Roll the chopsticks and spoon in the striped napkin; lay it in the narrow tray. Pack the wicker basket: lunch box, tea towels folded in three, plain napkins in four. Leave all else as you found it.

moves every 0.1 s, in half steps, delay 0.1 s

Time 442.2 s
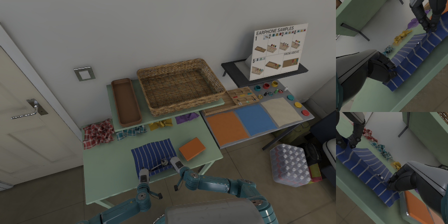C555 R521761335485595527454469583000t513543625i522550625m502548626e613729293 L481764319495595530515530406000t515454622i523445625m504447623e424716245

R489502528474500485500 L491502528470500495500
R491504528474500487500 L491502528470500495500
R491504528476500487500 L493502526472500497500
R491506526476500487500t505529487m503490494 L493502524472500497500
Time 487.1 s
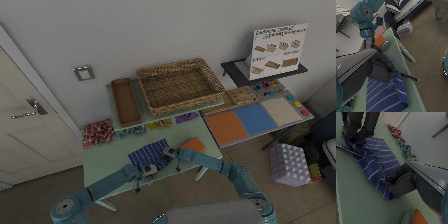C555 R516772349496600503418495557000t516542621i521556623m504556623e606720309 L491762318503600502414503449000t514457623i520444625m503448624e417690262

Ri499488496m501496499
Rt502515494
Rt502516493i500486495m500495498
Rt502517493m500495498
Ri499486494m500494498
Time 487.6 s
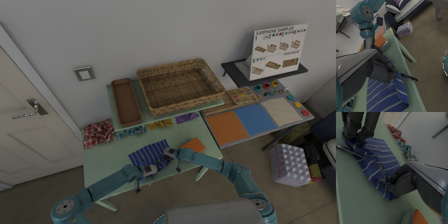C555 R516772349496600503418495557000t517542622i521556624m505555623e606720309 L491762318503600502414503449000t514457623i520444625m503448624e417690262

hold
Rt501518492i499485494
R500498500
R502494500
